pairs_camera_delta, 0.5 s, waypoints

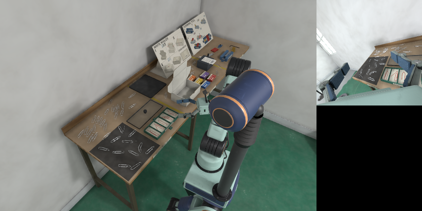R 111 17 1293, -99 10 9, 2 -55 84, 138. Base. Camera 1186, -2 -71 -70

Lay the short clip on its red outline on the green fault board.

position x=+1 y=+0 z=+0 | base forward=+19 left=+67 turn_left=+0.0
